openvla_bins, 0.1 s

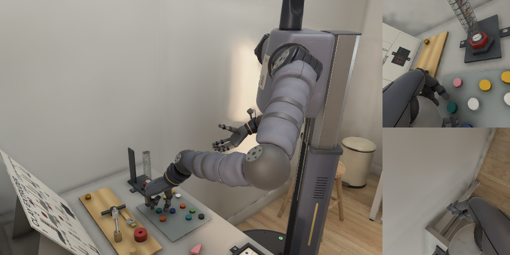R 124 39 1337, -97 -2 -25, -18 78 60, 96, tips 15 -12 123, 21 106 124, 4 106 125, -13 107 122, -28 104 102. L -109 266 962, 0 92 38, 96 10 -24, 18, tips 15 -24 125, 15 -70 126, 6 -43 73, -10 -41 66, -21 -39 60. Base. Camera 638, 0 -93 -38

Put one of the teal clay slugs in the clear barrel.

128 128 128 128 128 128 255 128 128 128 128 128 128 128 128 128 128 128 128 128 128 128 128 129 129 128 128 128 48 128 128 128 128 128 128 128 128 128 128 128 128 128 128 128 128 128 128
